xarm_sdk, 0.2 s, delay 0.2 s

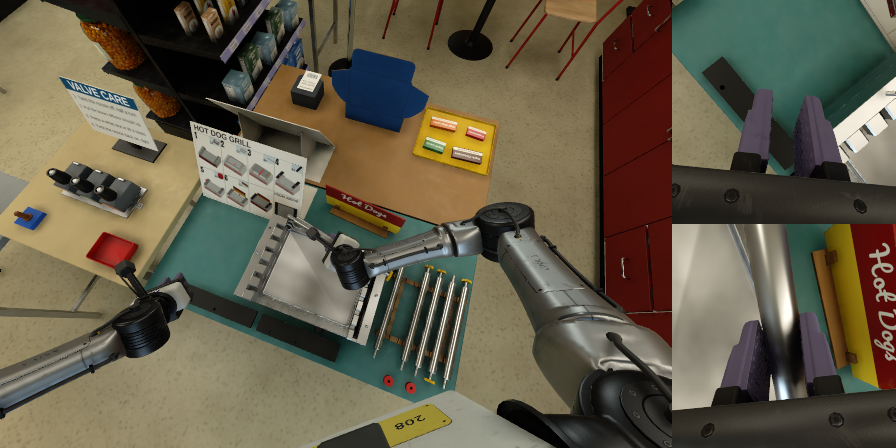R 426 -76 216, 63 6 -77, 59 -69 42, 25. L 417 330 299, 62 6 -78, 10 -100 0, 20. Base. Head -17 69. Camera 213 -16 942, 34 -11 -93, -29 -96 0
right.set_servo_cartesian([426.3, -75.6, 215.5, 151.2, -28.4, 54.9])
right.set_gripper_position(226)
left.set_servo_cartesian([417.1, 329.6, 299.5, 179.9, -38.3, 5.7])
left.set_gripper_position(178)
base.move(0.0, 0.0, 0.0)
head.move(-17.1, 68.8)

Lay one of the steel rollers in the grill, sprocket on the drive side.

right.set_servo_cartesian([457.6, -50.2, 176.0, 148.9, -25.4, 66.9])
right.set_gripper_position(1)
left.set_servo_cartesian([417.3, 329.8, 299.7, 179.8, -38.3, 5.7])
